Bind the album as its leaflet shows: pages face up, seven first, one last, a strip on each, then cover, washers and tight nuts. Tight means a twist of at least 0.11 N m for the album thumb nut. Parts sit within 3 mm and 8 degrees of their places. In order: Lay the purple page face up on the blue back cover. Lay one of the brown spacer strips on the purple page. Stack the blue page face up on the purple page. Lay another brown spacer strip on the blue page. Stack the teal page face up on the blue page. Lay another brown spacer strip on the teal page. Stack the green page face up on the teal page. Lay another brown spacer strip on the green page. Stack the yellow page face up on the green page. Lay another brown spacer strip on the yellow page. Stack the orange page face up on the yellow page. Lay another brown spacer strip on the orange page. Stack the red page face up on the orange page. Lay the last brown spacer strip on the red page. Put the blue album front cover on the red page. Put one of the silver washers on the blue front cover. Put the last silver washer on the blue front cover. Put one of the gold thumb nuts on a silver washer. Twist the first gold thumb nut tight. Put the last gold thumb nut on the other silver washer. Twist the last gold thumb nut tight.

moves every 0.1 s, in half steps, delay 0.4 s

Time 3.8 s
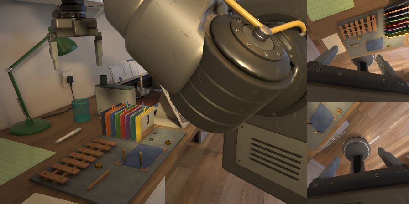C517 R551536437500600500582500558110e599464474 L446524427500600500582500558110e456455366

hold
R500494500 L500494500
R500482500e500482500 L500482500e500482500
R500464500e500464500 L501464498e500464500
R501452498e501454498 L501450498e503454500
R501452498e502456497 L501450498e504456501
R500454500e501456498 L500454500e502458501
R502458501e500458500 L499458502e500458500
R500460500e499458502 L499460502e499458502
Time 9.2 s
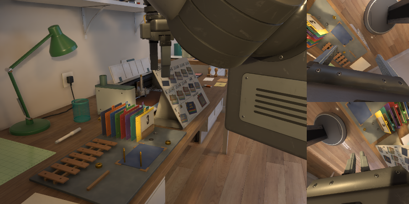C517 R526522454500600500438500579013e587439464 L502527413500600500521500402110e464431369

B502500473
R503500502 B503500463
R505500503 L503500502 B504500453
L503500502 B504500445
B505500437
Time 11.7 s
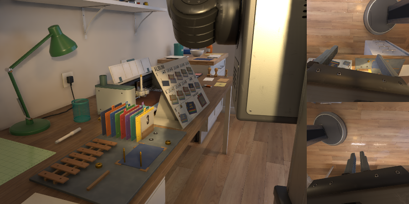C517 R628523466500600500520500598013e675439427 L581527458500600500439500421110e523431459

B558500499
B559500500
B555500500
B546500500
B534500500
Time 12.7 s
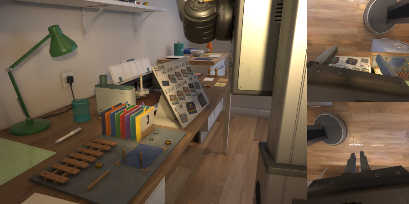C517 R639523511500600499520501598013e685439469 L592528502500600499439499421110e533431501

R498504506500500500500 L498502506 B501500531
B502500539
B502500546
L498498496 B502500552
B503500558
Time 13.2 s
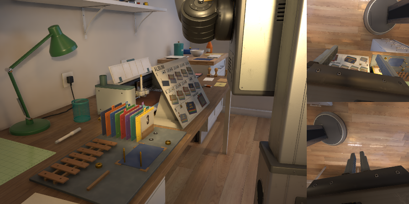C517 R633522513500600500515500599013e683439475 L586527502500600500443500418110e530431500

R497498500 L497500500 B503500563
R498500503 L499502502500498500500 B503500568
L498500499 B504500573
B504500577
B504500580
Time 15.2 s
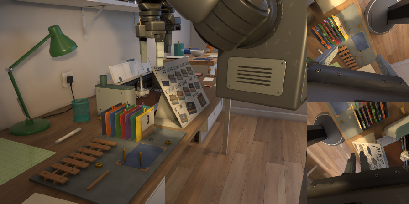C517 R509522498500600500421500561013e568439523 L496527452500600500545500411110e469431403

B501500527
B501500520
R503500502 B501500512
R502500504 L502500504500502500500
hold
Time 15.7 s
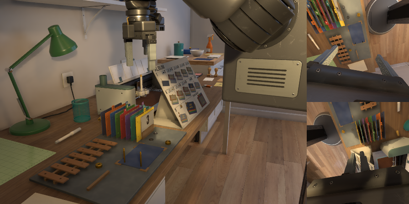C517 R494522485500600500412500547013e546439518 L488527437500600500559500419110e471431383

hold
hold
hold
hold
hold
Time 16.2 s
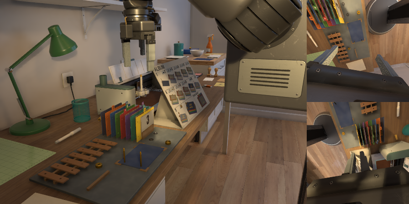C517 R492522482500600500411500545013e542439517 L487527434500600500561500420110e471431379

hold
R492532504 L503520500
R485566507 L503542500
R478592511 L501560498
R475602514 L500566500500498500500
R474606513e462566505 L503554500
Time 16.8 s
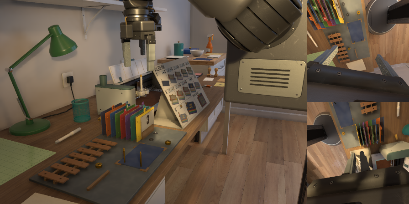C517 R492522482500600500411500545013e542439517 L487527435500600500561500420110e471431379

R476604513e464566502 L504536498
R478602511500498503500e466570500 L502518497
R478600511e470570498 L501506498
R480584511
R484564508500500500500
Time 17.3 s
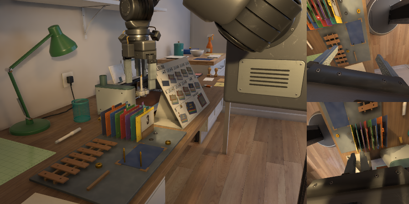C517 R486545485501600500411501545013e533454519 L488541434500600500561500421110e466440385

R492532504
R498510499
hold
hold
R500516500
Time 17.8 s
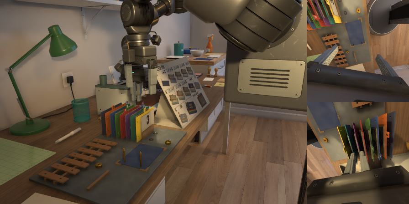C517 R481569488500600500410500544013e526470519 L488544434500600500561500421110e465441386

R500534500
R500546500
R502546501
R502540501
R500532500
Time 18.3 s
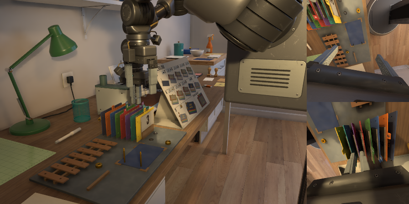C517 R480572488500600500410500544013e525472519 L488544434500600500561500421110e465441386

R500520500
hold
hold
R501498498500500500487
hold
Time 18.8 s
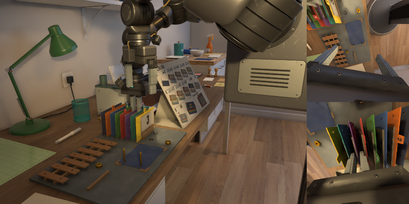C517 R480583488500600500410500544013e523481518 L488544434500600500561500421110e465441386

hold
R500500500
hold
hold
hold
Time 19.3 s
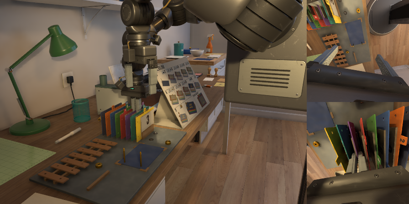C517 R480584488500600500410500544005e523481518 L488544434500600500561500421110e465441386

hold
R500494500
R500468500
R501436498e510448500
R501410498
R503396500
R503392500
R505402496496502495500
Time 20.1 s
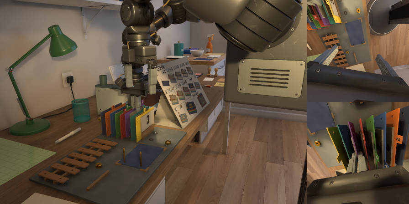C517 R480579488500600500410500544005e523480519 L488544434500600500561500421110e465441386

R514438488489504485500
R523478477480506476500
R527500472478508472500e492514497
R530502472476508471500e491518496
R530500472476508471500e490522497
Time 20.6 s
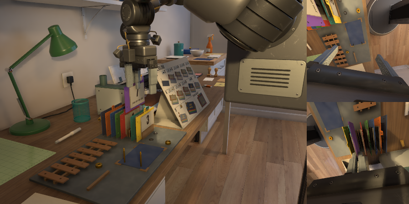C517 R481553487502600498411503545005e529462519 L488544434500600500561500421110e465441386

R528500471476508471500e490526497
R525500471476508471500e486528492
R522500469476508471500e484530488
R516496467476508471500
R513496468476508471500
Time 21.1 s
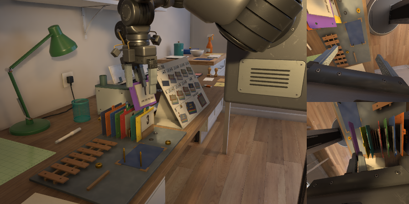C517 R489552480526594477419534547005e527464518 L488544434500600500561500421110e465441386

R511496466476508471500
R510496468476508471500
R509494467478508472500
R509494467478510472500
R509494467476510471500
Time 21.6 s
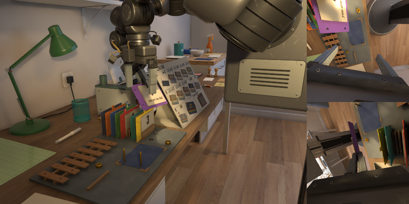C517 R494552472547577456435564542005e523472514 L488544434500600500561500421110e466441386

R508494469475508473500
R506492470475508473500e490534490
R508492469476508471500e496538502
R506490470476508471500e500542510
R506492470478508472500e504546512
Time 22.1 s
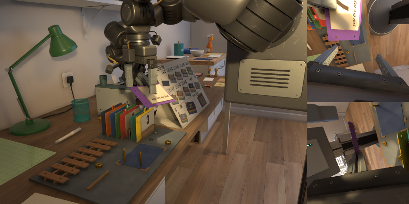C517 R496550463559551437458586530005e517480505 L488544434500600500561500421110e466441386

R505492472478510472500e506552516
R504492471477510474500e507556517
R503492475479508478500e511552520
R503494482485506482500e508540516
R501498491493504490500e506524509
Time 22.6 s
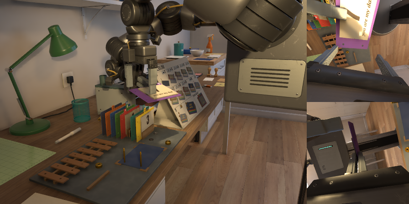C517 R498548455564520426484598513005e516490505 L488544434500600500561500421110e465441386

Re502508504
hold
hold
L499516502
L498532503
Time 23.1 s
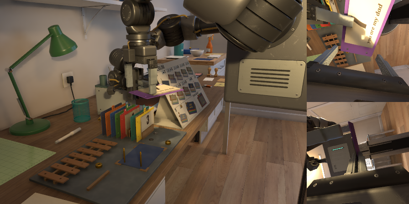C517 R498547451561500421500600500005e517501509 L488544434500600500561500421110e465441386

L499526502
L500510500
hold
R503498500
L500500500500500500478
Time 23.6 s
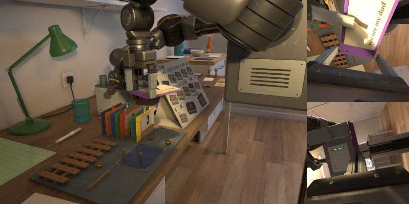C517 R498547451561500421500600500005e518501509 L488548434500600500561500421110e464445388

hold
hold
hold
hold
hold
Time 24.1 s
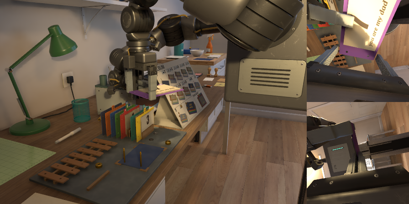C517 R498547451561500421500600500005e518501509 L488548434500600500561500421101e464445388

hold
hold
R500500500500500500520
hold
hold
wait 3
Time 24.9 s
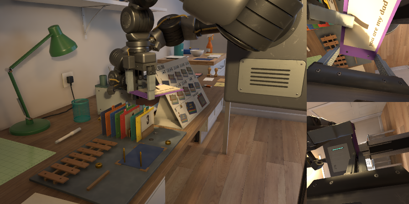C517 R498547451561500421500600500013e518501509 L488548434500600500561500421099e464445388

R489500512 L511500488e503492495
R472500536 L526500467e504488488
R468500549505498506500 L526514457500494500500
R481504548513494516500 L509540463500482500500
R491506540518492523500 L490564476500472500500
R499508536522492525500 L478576487500468500500
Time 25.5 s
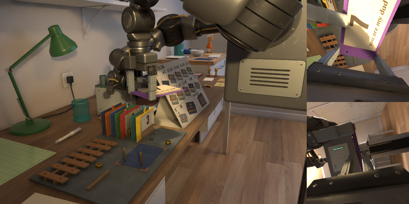C517 R496547453561500421500600500025e517501508 L489548433500600500561500421099e464444388

R501508533522492528500 L471578492500468500500
R502506531524492529500 L470578494500468500500e472564505
R504506530522492528500 L470578494500468500500e477564505
R504506530523492526500 L472582498502472501500e469584495
R502506531523492526500 L476580500502480501500e471594492
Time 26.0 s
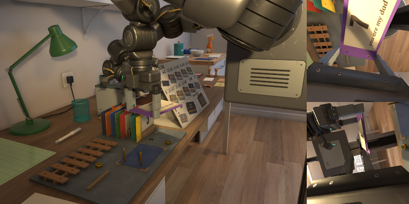C517 R493548464563522426483598514025e517493507 L489562425500600500576500435099e459453388

R500506532522492528500 L482568502500490500500e481576496
R499504529522492525500 L489546502500496500500
R501502523518494520500 L496520502
R502502514511496512500
hold
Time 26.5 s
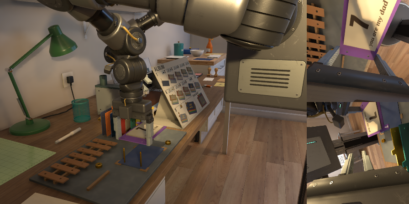C517 R493550472559551438458586530025e519478510 L481584425500600500589500455099e452474388

hold
hold
L500502500
L502506501
L502510501
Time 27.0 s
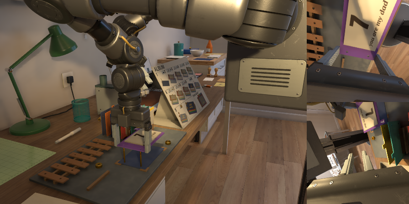C517 R493551476554565446446576537025e522470511 L480588425500600500590500456099e450480388

L500510500
L500510500
L500512500e498520499
L500512500e496524495
L500510500e496526492
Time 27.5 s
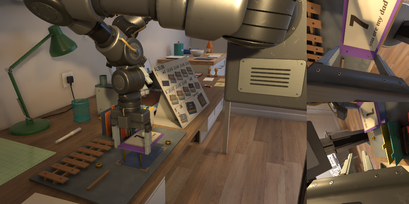C517 R493551476554564446446576537025e522470511 L480589425500600500590500456099e450481388

L498510499e498520496
L500512500e498514499
L500510500e500510503
L502510501e500510503
L502510501e500510503
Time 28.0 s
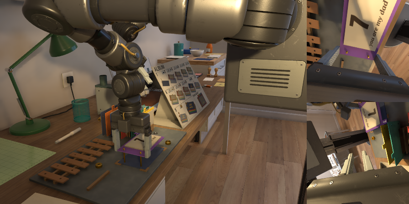C517 R493551476554564446446576537025e522470511 L480592425500600500590500456099e449486387

L500512500
L500512500
L501512498
L500510500
L500510500
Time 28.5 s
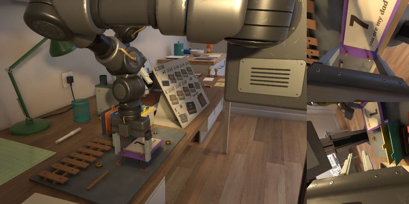C517 R493551476554564446446576537025e522470511 L480595425500600500590500456099e449489387

L500510500
L500510500
L500512500
L500512500
L500510500
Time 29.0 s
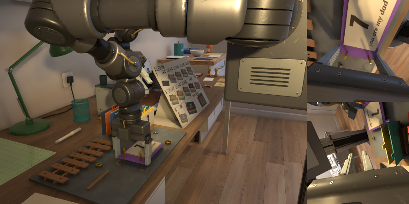C517 R493551476554564446446576537025e522470511 L480599425500600500590500456099e449492387

L501510498
L501508498
hold
hold
L500500500
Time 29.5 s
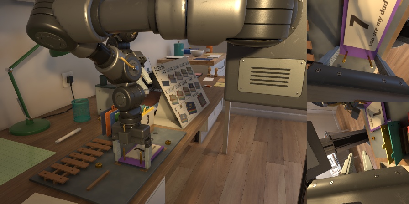C517 R493551476554564446446576537025e522470511 L480601425500600500590500456099e449494388

hold
hold
hold
L500500500500500500514
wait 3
R500500500502500501488
R491508506507498507500
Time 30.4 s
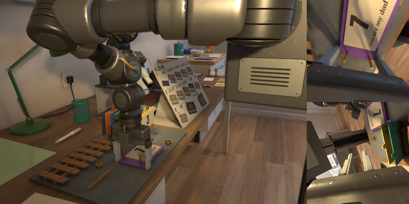C517 R493551476554564446446576537025e522470511 L480602425500600500590500456099e449495388

R476518513513496516500 L500498500
R466526517518494523500 L501478498
R459528523522492528500 L501452498
R457528523524490529500 L498428503
R457528523524492529500 L495418511
